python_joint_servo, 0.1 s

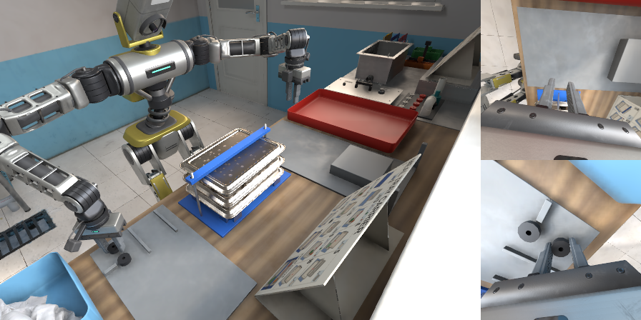R joints 90 79 -116 102 -96 64 -112, 367 -421 821, 0 0 -100, -69 -73 0, 32. L joints 81 60 -65 98 88 -107 -62, 448 323 1024, 0 0 -100, 99 -14 0, 24. Torso joints 412. Base. Camera 962 -453 1448, -58 54 -61, 72 69 -7
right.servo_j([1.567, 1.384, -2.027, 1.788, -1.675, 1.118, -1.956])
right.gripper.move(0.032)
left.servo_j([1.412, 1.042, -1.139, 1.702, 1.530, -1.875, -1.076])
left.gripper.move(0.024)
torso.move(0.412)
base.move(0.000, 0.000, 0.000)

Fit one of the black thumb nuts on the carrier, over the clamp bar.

right.servo_j([1.573, 1.388, -2.023, 1.793, -1.674, 1.128, -1.957])
right.gripper.move(0.022)
